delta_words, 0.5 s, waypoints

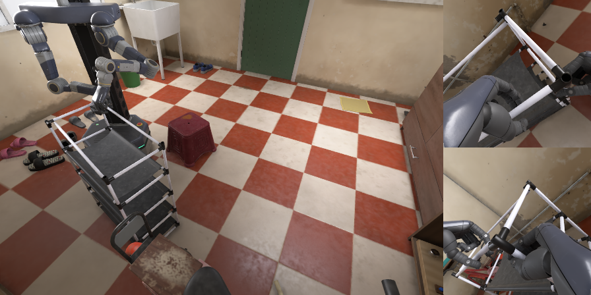R -680 699 1094, 77 2 -64, -64 1 -77, 0, tips 15 46 122, 24 50 125, 5 44 121, -10 43 56, -22 41 51. L -618 656 1039, 16 97 19, 64 -25 73, 22, tips 15 -28 124, 24 -65 125, 7 -65 125, -10 -41 65, -22 -40 58. Base. Camera 1392, 1 67 74, 100 -1 0

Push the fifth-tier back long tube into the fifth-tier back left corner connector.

R right 0 tipaway 0t504526486i493478488m500492495r500500500l500500500 L left 18 up 16 away 8 tipaway 1 ccw 1 tipleft 1t500500500i500500500m500500501r500501501l500500501 B500500500
